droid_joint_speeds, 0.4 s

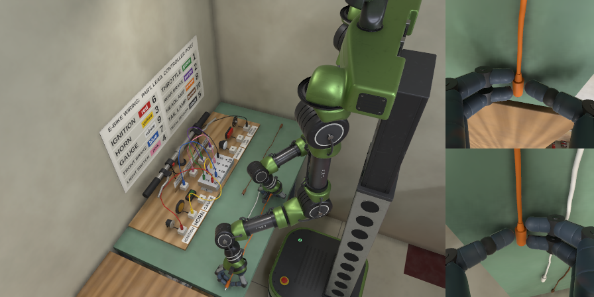R joints -50 4 73 15 -110 58, 288 8 -9, 14 -32 -94, 99 2 14, 12, tips 0 -15 128, 12 15 131, -12 14 130. L joints 37 -9 87 -32 -94 -29, 285 478 -9, 15 32 -94, -99 5 -14, 12, tips 0 14 128, 12 -14 130, -12 -14 131. Torso joints 767. Base. Camera -56 1001 1390, 35 -60 -72, -90 -44 -7

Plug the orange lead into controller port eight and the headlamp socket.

[0.00, 0.00, 0.00, 0.00, 0.00, 0.00, 0.96, 0.000, 0.006, 0.000, 0.000, -0.006, 0.002, 0.000, -0.009, 0.002, 0.00, 0.00, 0.00, 0.00, 0.00, 0.00, 0.96, 0.000, -0.007, -0.003, 0.000, 0.006, 0.002, 0.000, 0.009, -0.002, 0.000, 0.000, 0.000, 0.000]
